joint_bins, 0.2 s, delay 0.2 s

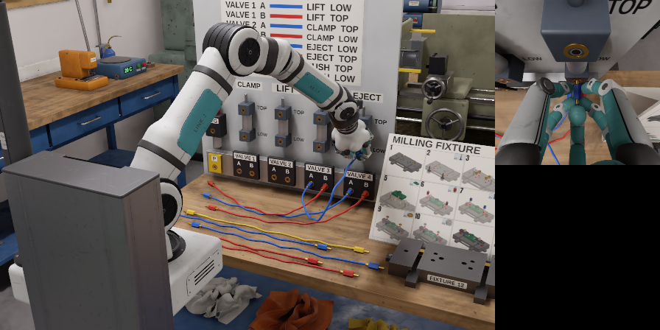R joints 19 37 87 33 22 98, 787 -194 192, 63 0 -78, -63 -59 -51, 22, tips 0 -25 147, 23 -7 147, 5 10 145, 12 -17 93, -11 -2 145. Torso joints 716. Base. Camera -719 -664 799, 81 45 -38, 47 -88 -3

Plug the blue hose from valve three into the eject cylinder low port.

128 130 123 125 130 132 13 128 128 128 128 128 128 129 127 128 128 128 128 128 128 128 128 128 128 128
